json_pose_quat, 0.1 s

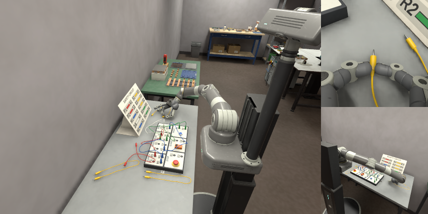R 441 -570 876, 57 45 -69, 72 -68 15, 4, tips 0 -17 159, 30 109 169, 0 10 161, -30 111 168. Base. Camera 303 886 1844, 10 -85 -51, -99 -13 2
{"arm": {"position": [0.441, -0.570, 0.876], "rotation": [0.091, -0.832, -0.391, -0.383], "gripper": 0.004, "thumb": [0.000, -0.017, 0.159], "index": [0.030, 0.109, 0.169], "middle": [0.000, 0.010, 0.161], "ring": [-0.030, 0.111, 0.168]}, "base": [0.000, 0.000, 0.000]}

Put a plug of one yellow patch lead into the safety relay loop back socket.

{"arm": {"position": [0.441, -0.569, 0.896], "rotation": [0.094, -0.832, -0.390, -0.383], "gripper": 0.000, "thumb": [0.000, 0.007, 0.141], "index": [0.030, 0.101, 0.173], "middle": [0.000, -0.024, 0.131], "ring": [-0.030, 0.108, 0.170]}}
